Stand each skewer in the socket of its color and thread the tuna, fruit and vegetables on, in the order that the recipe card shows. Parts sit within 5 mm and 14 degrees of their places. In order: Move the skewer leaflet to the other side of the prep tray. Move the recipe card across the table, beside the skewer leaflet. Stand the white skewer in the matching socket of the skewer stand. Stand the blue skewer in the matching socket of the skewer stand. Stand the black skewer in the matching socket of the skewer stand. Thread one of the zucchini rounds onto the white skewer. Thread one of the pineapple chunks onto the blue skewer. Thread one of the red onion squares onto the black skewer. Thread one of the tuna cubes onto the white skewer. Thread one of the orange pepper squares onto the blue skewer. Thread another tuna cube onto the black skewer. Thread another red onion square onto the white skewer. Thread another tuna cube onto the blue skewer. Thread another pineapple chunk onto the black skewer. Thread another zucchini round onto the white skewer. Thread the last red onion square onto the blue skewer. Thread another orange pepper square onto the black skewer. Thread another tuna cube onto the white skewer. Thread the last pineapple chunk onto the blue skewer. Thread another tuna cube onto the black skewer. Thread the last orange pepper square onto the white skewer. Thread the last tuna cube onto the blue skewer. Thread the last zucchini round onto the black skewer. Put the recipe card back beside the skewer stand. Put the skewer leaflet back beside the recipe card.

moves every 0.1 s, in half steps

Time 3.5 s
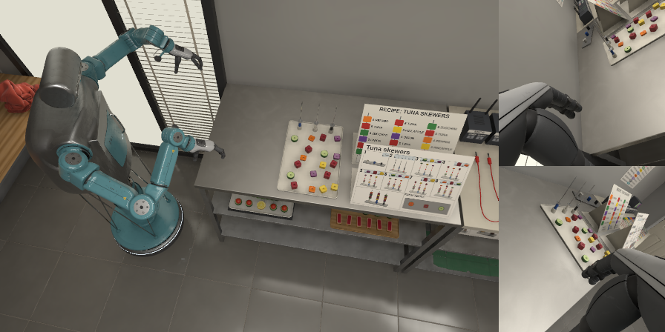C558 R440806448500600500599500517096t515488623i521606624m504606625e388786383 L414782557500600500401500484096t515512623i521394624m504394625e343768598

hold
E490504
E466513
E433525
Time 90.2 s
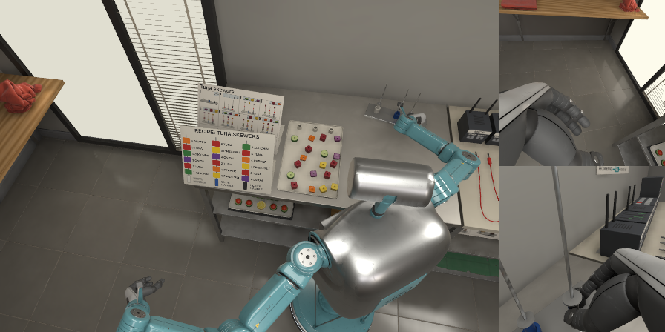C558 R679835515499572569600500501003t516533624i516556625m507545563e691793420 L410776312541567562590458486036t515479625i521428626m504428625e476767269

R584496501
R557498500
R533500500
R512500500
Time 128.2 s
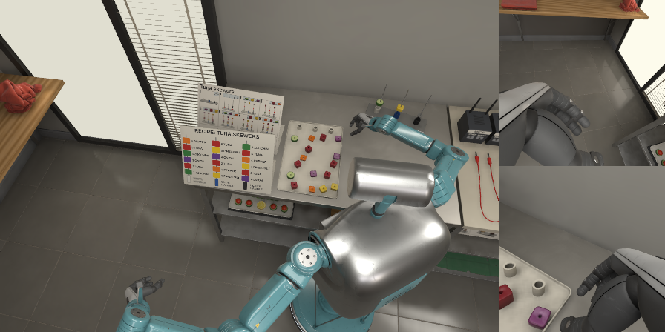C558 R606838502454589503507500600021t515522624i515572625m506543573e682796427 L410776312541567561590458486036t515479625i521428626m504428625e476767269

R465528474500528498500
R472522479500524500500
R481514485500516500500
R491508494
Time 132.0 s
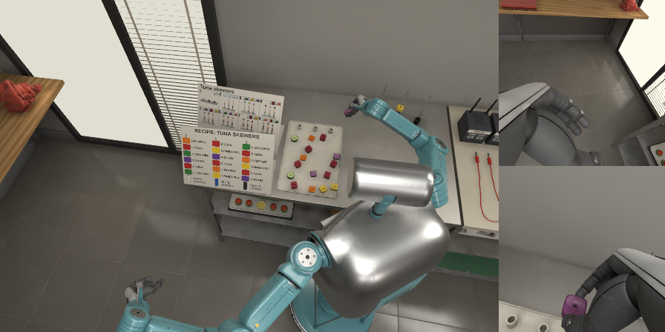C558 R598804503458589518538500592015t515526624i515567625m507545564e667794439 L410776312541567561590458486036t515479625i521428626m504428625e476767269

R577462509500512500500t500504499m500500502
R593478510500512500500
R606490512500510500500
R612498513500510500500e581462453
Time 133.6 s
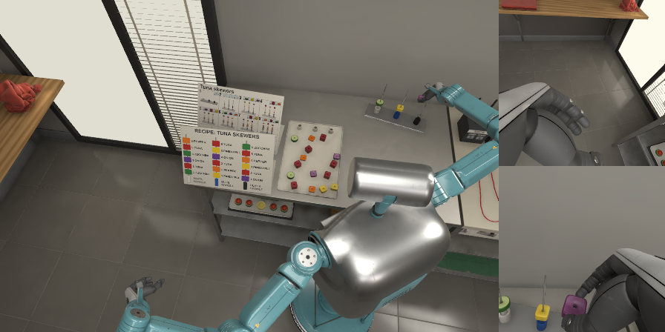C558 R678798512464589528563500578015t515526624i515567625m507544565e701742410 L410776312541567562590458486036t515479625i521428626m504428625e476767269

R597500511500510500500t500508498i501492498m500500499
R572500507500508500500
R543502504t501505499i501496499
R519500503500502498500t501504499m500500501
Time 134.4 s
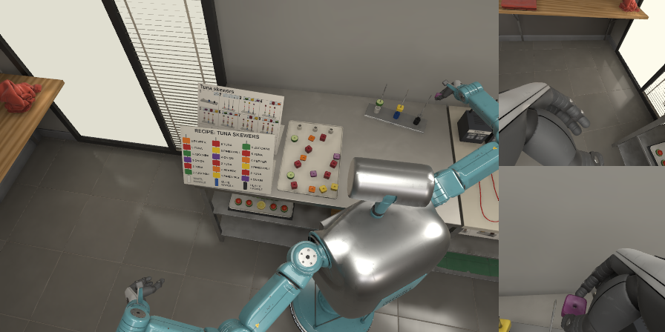C558 R698798514467589530568500574015t516526624i516567625m507544566e702743409 L410776312541567561590458486036t515479625i521428626m504428625e476767269

R494502513502490500500
R486504533502478500500
R481508540500480500500
R484510533500490500500
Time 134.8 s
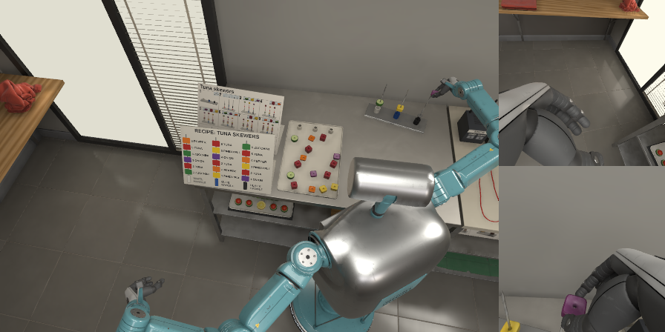C558 R695799520464589527559500581015t516526624i516567625m507544566e702752413 L410776312541567561590458486036t515479625i521428626m504428625e476767269

R491510518
R497514507
R500518502
R500524500
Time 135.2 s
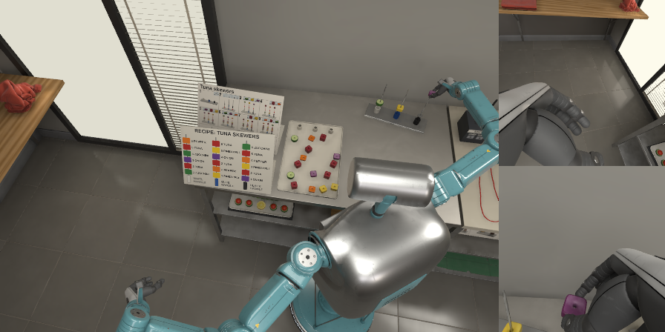C558 R694803522464589527558499581015t516526624i516567625m507544566e701757415 L410776312541567561590458486036t515479625i521428626m504428625e476767269

R500540500
R500560500
R500574500
R500580502
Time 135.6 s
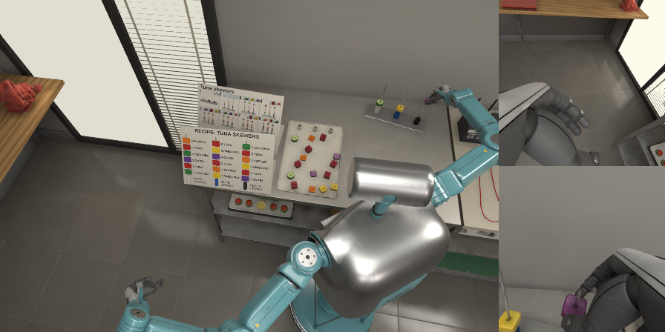C558 R694813521464589527558499581015t516526624i516567625m507544566e701760416 L410776312541567561590458486036t515479625i521428626m504428625e476767269

R500580502
R498578500
R500578500
R500578500
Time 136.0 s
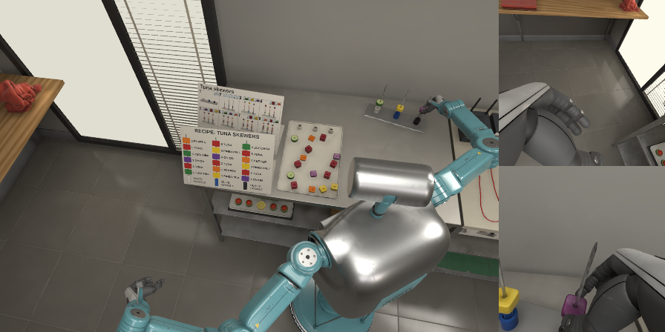C558 R694832522463589527558500581015t516526624i516567625m507544566e699769418 L410776312541567561590458486036t515479625i521428626m504428625e476767269

R500558500
R500532500
hold
R500502500
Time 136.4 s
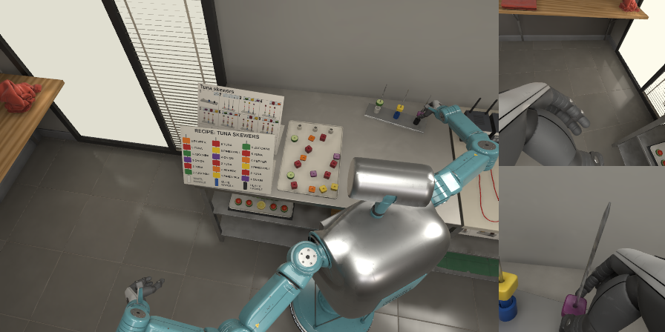C558 R694838522464589527558499581015t516526624i516567625m507544566e698775419 L410776312541567561590458486036t515479625i521428626m504428625e476767269

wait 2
Rt500503500i500497500m500500501
R500498500t500501500i500499500m500500501
R500496500t500499500i500501500m500500499
R500494500t500498500i500501500m500500499
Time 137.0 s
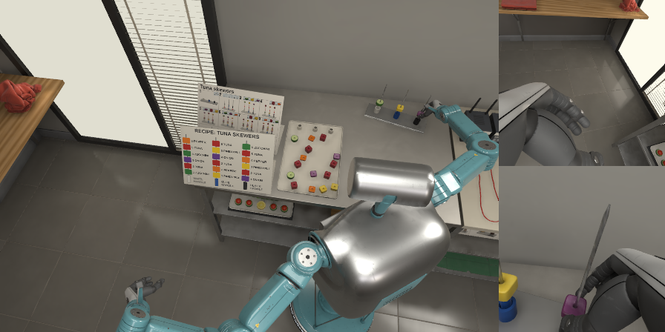C558 R694838522464589527558499581017t515524624i515568625m507544566e698774419 L410776312541567561590458486036t515479625i521428626m504428625e476767269

R500482500t500498500i500502500
R500466500t500497500i500503500
R500434500t500496500i500505500m500500502
R500406500t500496500m500499505
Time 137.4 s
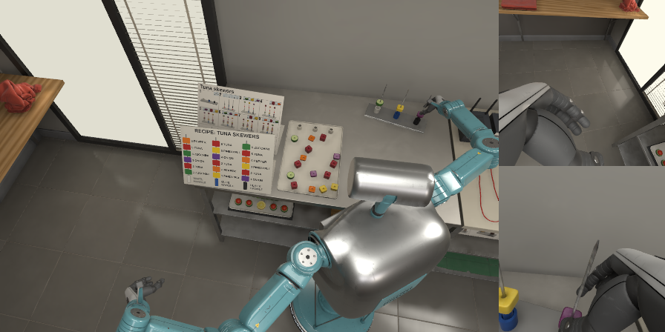C558 R694828522464589527558499581022t515521624i515572626m507544567e699770418 L410776312541567561590458486036t515479625i521428626m504428625e476767269

R500390498i500503500m500500506
R498388498m500500506
R496388501
R487396504498498502500t500499500i500501500
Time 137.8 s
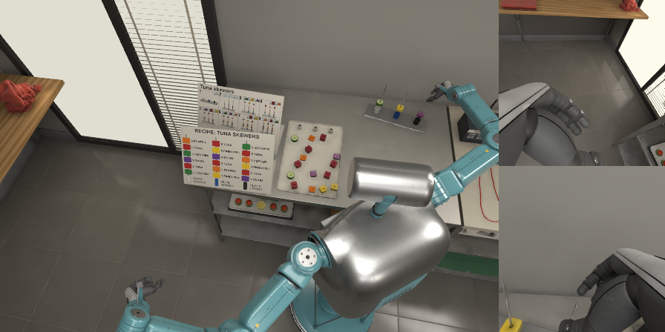C558 R693804522464589527559499581025t515519624i515574626m507544573e701758416 L410776312541567561590458486036t515479625i521428626m504428625e476767269

R456424516498496502500
R427454525500496500500
R406474533500496500500
R396480535500496500500
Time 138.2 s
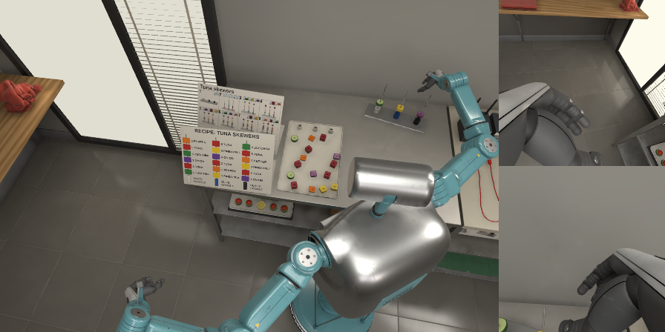C558 R677794527462589526556500583026t515519624i515575626m507544574e696772423 L410776312541567561590458486036t515479625i521428626m504428625e476767269

R393492525500494498500
R395504515500494498500
R398520500500494500500
R402532487500494500500
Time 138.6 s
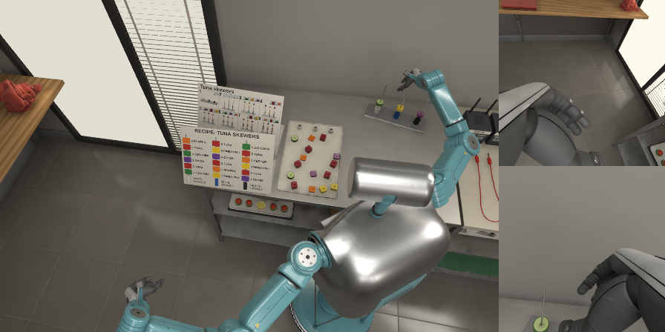C558 R658795530462589524553500585026t515519624i515575626m507544574e686779432 L410776312541567561590458486036t515479625i521428626m504428625e476767269

R406546474500494500500
R407554466500494502500
R408560462500494502500
R408558462500494500500
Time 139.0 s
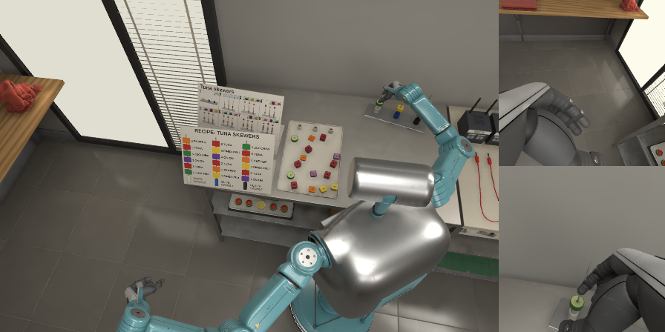C558 R636807522461589523549499587026t515519624i515575626m507544574e684786432 L410776312541567561590458486036t515479625i521428626m504428625e476767269

R408558462500494500500
R408558462498494500500e472536505
R408558462498494500500e467536506
R408558462e460542505
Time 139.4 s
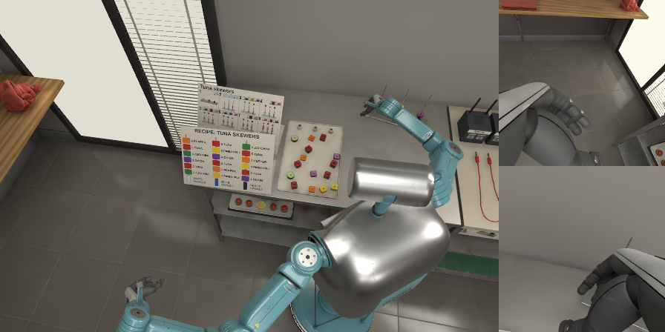C558 R616820514460589521546500589026t515519624i515575626m507544574e678794432 L410776312541567561590458486036t515479625i521428626m504428625e476767269

R408558462500494500500
R408558462500494500500
R408558462500494500500
R410558461500494500500
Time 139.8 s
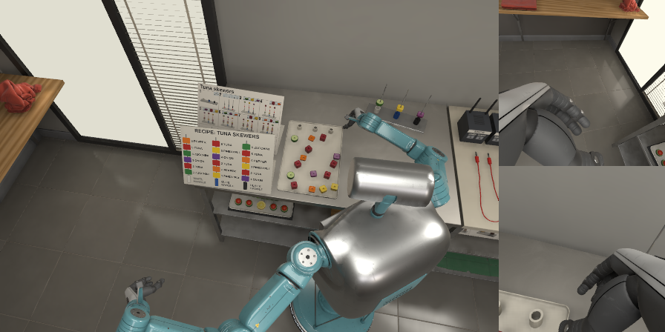C558 R597832505459589519542499591026t515519624i515575626m507544574e667804433 L410776312541567561590458486036t515479625i521428626m504428625e476767269

R412556463
R418554464498496500500e447532497
R436540473500496500500
R460524483
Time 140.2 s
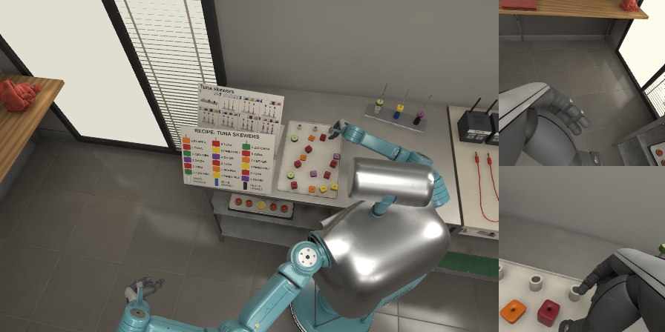C558 R583841499459589518540500592026t515519624i515575626m507544574e656811432 L410776312541567561590458486036t515479625i521428626m504428625e476767269

R480512491500498500500
hold
hold
hold
R487512517500504502500
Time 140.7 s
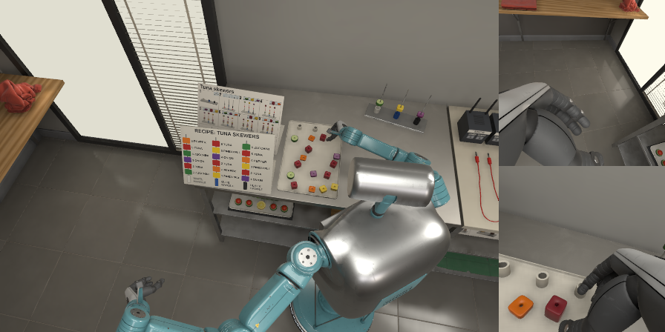C558 R580842498459589518539500592026t515519624i515575626m507544574e654812432 L410776312541567561590458486036t515479625i521428626m504428625e476767269

R475526529500506502500
R471532530
R478532522
R490534512
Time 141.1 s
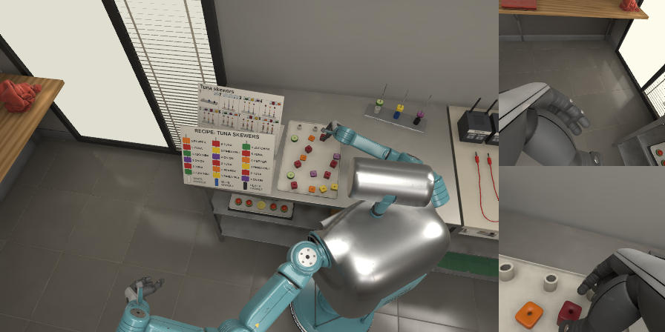C558 R575847503459589519541500591026t515519624i515575626m507544574e647813433 L410776312541567561590458486036t515479625i521428626m504428625e476767269

R496532503t500503500i500497500
R500528500t500509500i500491500
R500522500t500506500i500493500
R500512500t500505499i500495499
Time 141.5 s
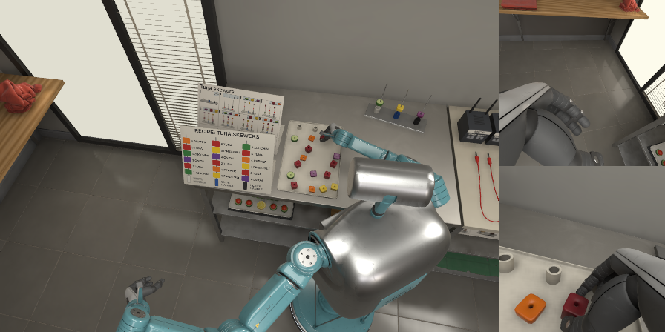C558 R575854504459589519541500591016t515525624i515569626m507544574e645815432 L410776312541567561590458486036t515479625i521428626m504428625e476767269

Rt500501500i500497500
Rt500503500i500495500
Rt500499500i500499500
Rt500504499i500495498m500500499
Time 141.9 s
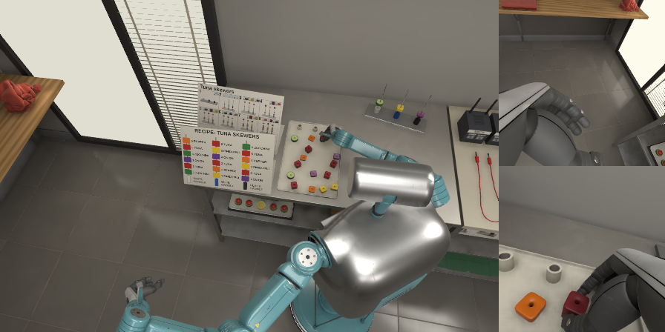C558 R574855504458589519541500591014t515526624i515566626m507544574e645815431 L410776312541567561590458486036t515479625i521428626m504428625e476767269

Rt500509498i501491497m500500497
Rt501512497i502490497
R500492500t501513497i502490497m500500497
R500478500m500500497
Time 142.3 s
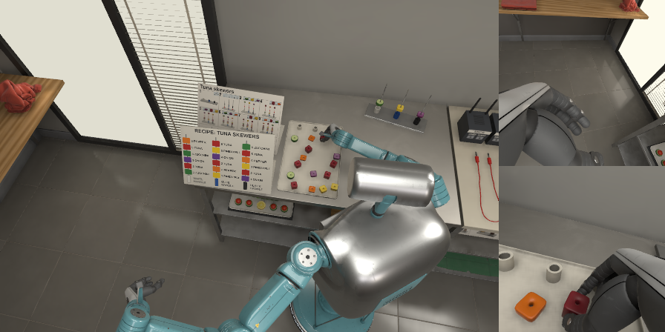C558 R574854504459589519541500591012t515527624i516565625m507544571e645815431 L410776312541567561590458486036t515479625i521428626m504428625e476767269

R507460503m500500497e513484514
R519442507m500500497
R540434517
R564432527t501511497m500500497
